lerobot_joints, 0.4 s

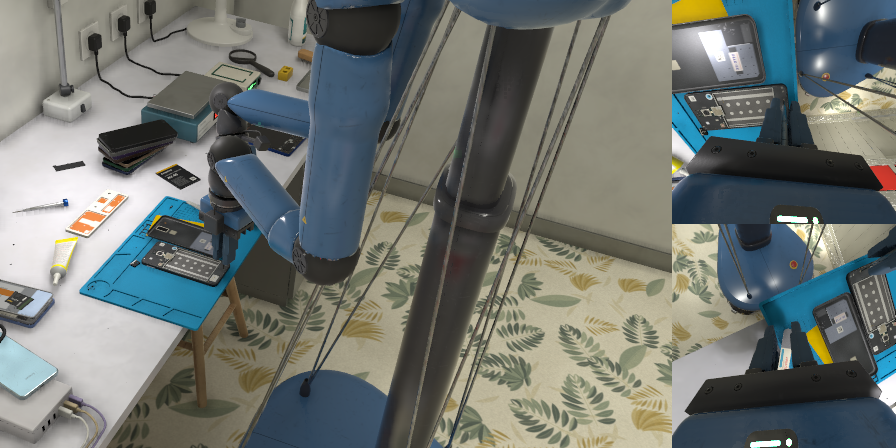R joints 1 -1 89 20 -108 14, 349 -146 44, -34 33 -88, 25 93 26, 22. L joints -40 -9 102 0 -93 113, 311 26 48, 0 0 -100, -96 28 0, 13. Torso joints 740. Base. Camera -130 1092 989, 17 -79 -59, -94 -30 13
{"right_j1.pos": 0.8, "right_j2.pos": -1.3, "right_j3.pos": 88.9, "right_j4.pos": 20.3, "right_j5.pos": -107.8, "right_j6.pos": 13.9, "right_grip.pos": 23, "left_j1.pos": -39.6, "left_j2.pos": -9.0, "left_j3.pos": 102.2, "left_j4.pos": -0.2, "left_j5.pos": -93.4, "left_j6.pos": 113.1, "left_grip.pos": 14, "t1.pos": 740.3, "forward.pos": 0.0, "left.pos": 0.0, "turn_left.pos": 0.0}

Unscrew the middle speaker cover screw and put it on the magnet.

{"right_j1.pos": 0.8, "right_j2.pos": -1.3, "right_j3.pos": 88.9, "right_j4.pos": 20.3, "right_j5.pos": -107.8, "right_j6.pos": 13.9, "right_grip.pos": 23, "left_j1.pos": -39.6, "left_j2.pos": -9.1, "left_j3.pos": 102.2, "left_j4.pos": -0.2, "left_j5.pos": -92.9, "left_j6.pos": 60.8, "left_grip.pos": 14, "t1.pos": 740.2, "forward.pos": 0.1, "left.pos": 0.1, "turn_left.pos": 0.0}
